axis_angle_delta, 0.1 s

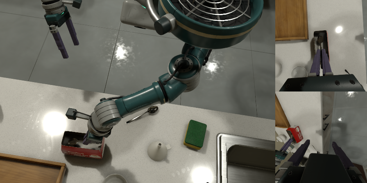R 372 -66 1085, 2 46 -89, -76 -58 -31, 80. L 496 229 1009, 24 -23 -94, -68 -73 0, 6. Camera 598 542 1854, -35 -37 -86, -80 60 7

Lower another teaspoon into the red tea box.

right position: 0.0 0.0 0.0; rotation: 0.96 0.25 0.07 0.1
left position: 0.6 -0.5 -2.5; rotation: -0.40 -0.92 0.00 1.1; gripper: 0.0
